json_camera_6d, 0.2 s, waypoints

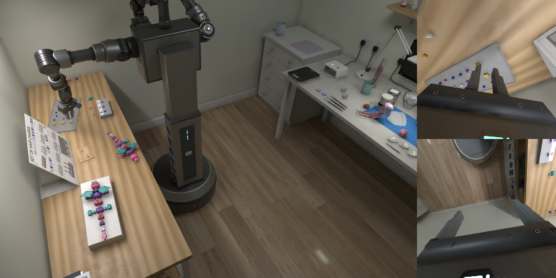R -457 -714 2076, 0 73 68, -89 31 -33, 110. L -893 -147 1939, -19 64 75, -51 58 -63, 25. Base. Camera 1299, 0 -73 -68
{"right": {"position": [-0.457, -0.714, 2.076], "rotation": [0.456, 0.603, -0.655, -0.890, 0.311, -0.334], "gripper": 0.110}, "left": {"position": [-0.893, -0.147, 1.939], "rotation": [0.838, 0.501, -0.218, -0.512, 0.583, -0.630], "gripper": 0.025}, "base": [0.000, 0.000, 0.000]}

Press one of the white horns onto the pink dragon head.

{"right": {"position": [-0.457, -0.714, 2.076], "rotation": [0.456, 0.603, -0.655, -0.890, 0.311, -0.334], "gripper": 0.110}, "left": {"position": [-0.950, -0.157, 1.950], "rotation": [0.861, 0.493, -0.123, -0.443, 0.610, -0.657], "gripper": 0.025}, "base": [0.000, 0.000, 0.000]}
